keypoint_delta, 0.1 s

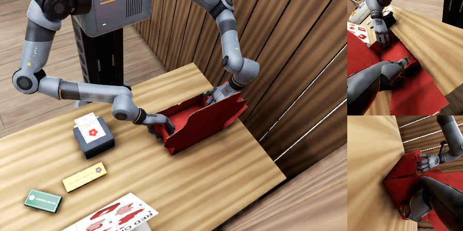R 106 1024 533, 42 77 -47, 85 -16 50, 13, tips 15 37 120, 25 66 123, 6 67 123, -14 67 120. L 352 978 695, 29 94 16, 81 -34 48, 0, tips 67 -95 79, 27 -80 105, 6 -85 111, -16 -80 106. Base. Camera 1055, 12 84 52, 99 -14 0

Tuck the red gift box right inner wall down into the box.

R503522497506499505484505492t504512496i499492498m500498499r500499500 L502517498503497509503498510t500500500i500498500m500500500r500495503
